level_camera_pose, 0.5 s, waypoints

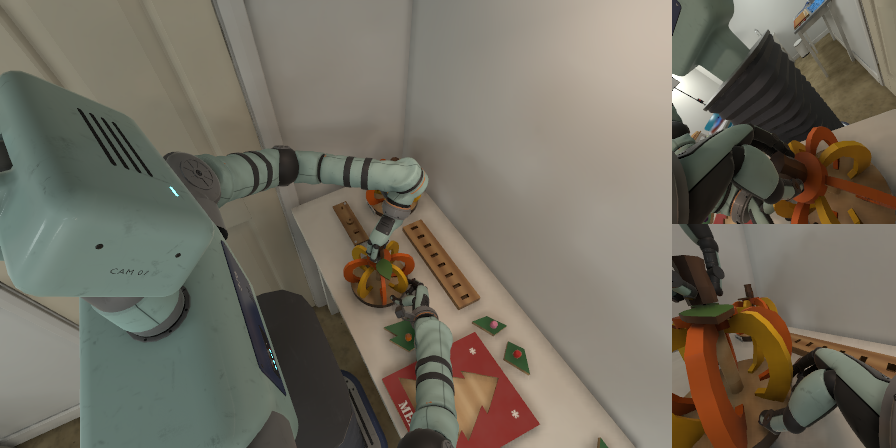R 84 905 437, -60 61 52, 65 0 76, 27, tips 13 12 104, 12 67 105, 6 37 62. L 33 775 482, 0 100 0, 57 0 82, 24, tips 12 -21 104, 21 -58 106, 5 -58 105. Base. Camera 936, -8 80 59, 100 10 0
R521726359440561552565500576027t500500500i500500500m500500500 L508694371500600500557500582024t500500500i500500500m500500500 B500500500

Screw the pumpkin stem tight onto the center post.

R521728359440561551565499576024t487502498i498499500m500500499 L508694371500600500455500589034t501504500i499494499m500496500
